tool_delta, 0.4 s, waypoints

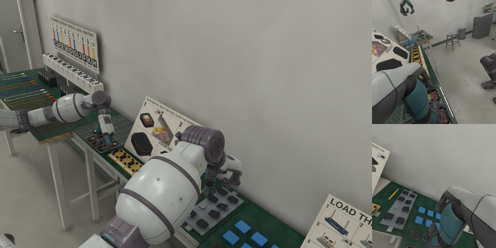R 152 590 654, -1 100 1, 84 1 55, 22, tips 24 29 133, 25 87 135, 8 55 93. L -375 851 1224, -20 96 -17, -69 -1 73, 27, tips 24 -26 133, 25 -90 135, 9 -55 93. Base. Camera 868, 4 49 87, 100 -8 0

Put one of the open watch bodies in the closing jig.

R500500500500500500501t500500500i500500500m500499500 L497500510500500500499t500500500i500500500m500500500 B500500500
